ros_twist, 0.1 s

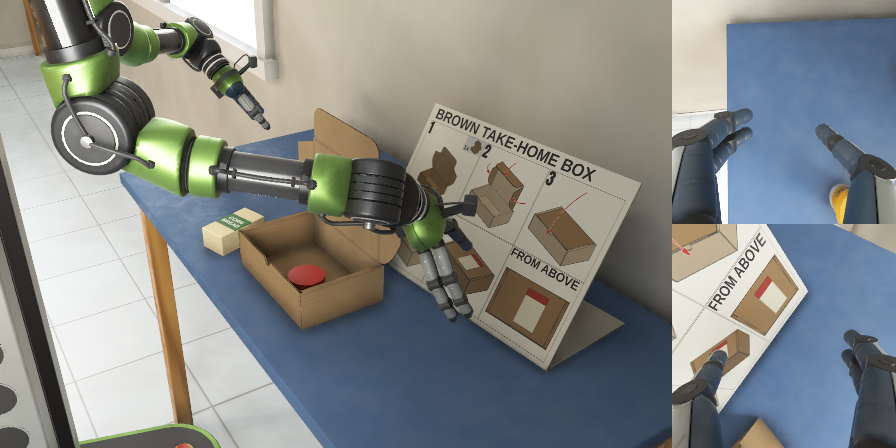R 597 -317 950, 53 -10 -84, -45 -88 -18, 126, tips 0 -73 145, 12 72 146, -12 72 146. L 435 481 924, 57 4 -82, 8 -100 0, 69, tips 0 44 145, 12 -42 147, -12 -42 146. Base. Camera 196 -1121 1528, 22 84 -49, 97 -26 -1

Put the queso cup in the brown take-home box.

right_twist: {linear: {x: 0.005, y: 0.009, z: 0.000}, angular: {x: 0.00, y: 0.00, z: 0.00}}
right_gripper: {position: 0.126}
right_thumb: {thumb_x: 0.000, thumb_y: 0.000, thumb_z: 0.000}
right_index: {index_x: 0.000, index_y: 0.000, index_z: 0.000}
right_middle: {middle_x: 0.000, middle_y: 0.000, middle_z: 0.000}
left_twist: {linear: {x: 0.005, y: 0.009, z: -0.007}, angular: {x: 0.00, y: 0.00, z: 0.00}}
left_gripper: {position: 0.069}
left_thumb: {thumb_x: 0.000, thumb_y: 0.000, thumb_z: 0.000}
left_index: {index_x: 0.000, index_y: 0.000, index_z: 0.000}
left_middle: {middle_x: 0.000, middle_y: 0.000, middle_z: 0.000}
cmd_vel: {linear: {x: -0.024, y: -0.032}, angular: {z: 0.00}}
